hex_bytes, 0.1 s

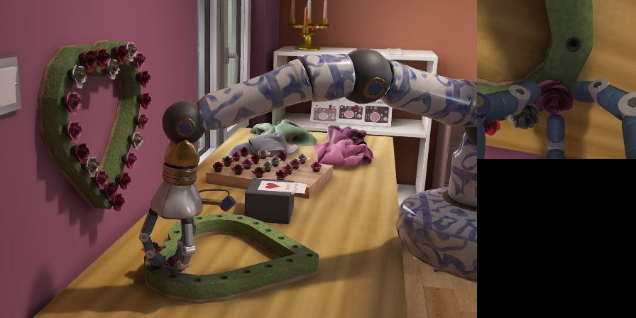R -114 457 973, -10 100 0, -44 -5 -90, 31, tips 0 -25 146, 21 12 146, -20 10 145. Base. Camera 529, 0 27 96, 100 -1 0

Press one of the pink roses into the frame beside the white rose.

800800800800800800C618007F27F481A80D8007E6801800800800800
